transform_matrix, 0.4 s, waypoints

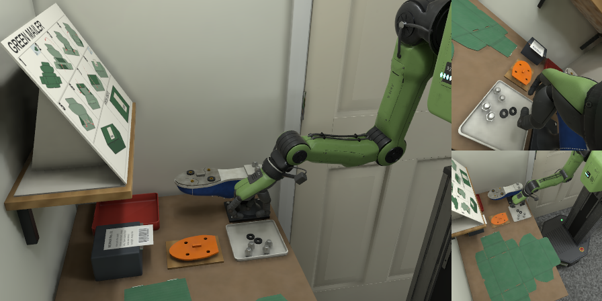R 454 -223 848, 0 -4 -100, 99 -15 0, 19, tips 17 23 107, 17 71 107, 6 44 74, -10 40 66. Base. Camera 775 568 1494, -27 -84 -46, -95 31 0
matrix: 0.151 0.989 -0.003 0.454 0.988 -0.151 -0.041 -0.223 -0.041 0.003 -0.999 0.848; gripper: 0.019; thumb: 0.017 0.023 0.107; index: 0.017 0.071 0.107; middle: 0.006 0.044 0.074; ring: -0.010 0.040 0.066
base: 0.000 0.000 0.000

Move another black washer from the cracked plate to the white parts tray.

matrix: 0.201 0.979 -0.028 0.492 0.971 -0.203 -0.126 -0.261 -0.129 -0.002 -0.992 0.948; gripper: 0.018; middle: 0.006 0.043 0.074
